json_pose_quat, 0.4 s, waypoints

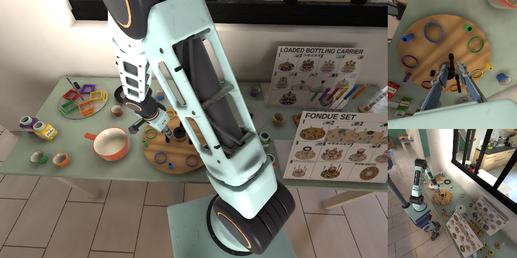R 434 138 103, 17 -18 -97, 74 68 0, 28. Base. Camera -11 118 750, 55 -13 -83, -23 -97 0
{"arm": {"position": [0.434, 0.138, 0.103], "rotation": [0.116, 0.400, 0.908, -0.049], "gripper": 0.028}, "base": [0.000, 0.000, 0.000]}

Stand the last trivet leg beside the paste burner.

{"arm": {"position": [0.433, 0.133, 0.147]}}
